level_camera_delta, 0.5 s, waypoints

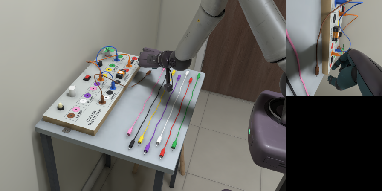R 65 657 1065, 7 57 82, -100 -1 10, 8, tips 15 30 124, 15 63 126, 7 43 74, -10 40 66, -21 39 60. Base. Camera 1534, 4 61 79, 100 -7 0

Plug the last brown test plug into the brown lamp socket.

R500527501501498500500t500500500i499501500m500500500r500500500l500500500 B500500500
